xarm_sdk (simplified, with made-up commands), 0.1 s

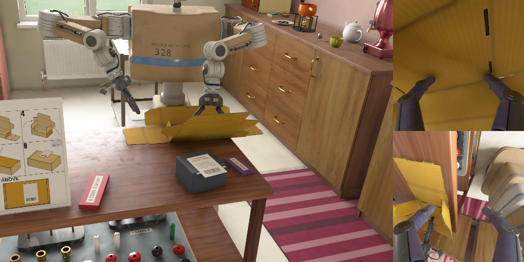R 369 -199 854, 24 48 -85, -94 -10 -32, 94, tips 0 -56 146, 0 55 146. L 500 75 818, 30 -7 -95, 19 98 -1, 98, tips 0 60 146, 0 -55 146. Base. Camera 1841 -256 1497, -88 19 -44, 18 98 6
right.set_servo_cartesian([369.1, -198.7, 854.5, -159.3, 25.2, -74.8])
right.set_gripper_position(632)
right.move_thumb(0.0, -55.8, 145.6)
right.move_index(0.0, 54.5, 146.4)
left.set_servo_cartesian([500.3, 74.9, 818.0, -179.3, 17.6, 169.5])
left.set_gripper_position(663)
left.move_thumb(0.0, 60.3, 145.8)
left.move_index(0.0, -54.7, 146.4)
base.move(0.0, 0.0, 0.0)

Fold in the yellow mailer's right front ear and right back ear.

right.set_servo_cartesian([339.3, -189.4, 836.0, -158.5, 22.7, -75.0])
right.set_gripper_position(635)
right.move_thumb(0.0, -56.5, 145.6)
right.move_index(0.0, 54.2, 146.4)
left.set_servo_cartesian([498.5, 74.6, 809.1, -179.5, 17.2, 169.1])
left.set_gripper_position(659)
left.move_thumb(0.0, 57.8, 146.5)
left.move_index(0.0, -56.9, 147.0)
base.move(0.0, -0.1, 0.0)
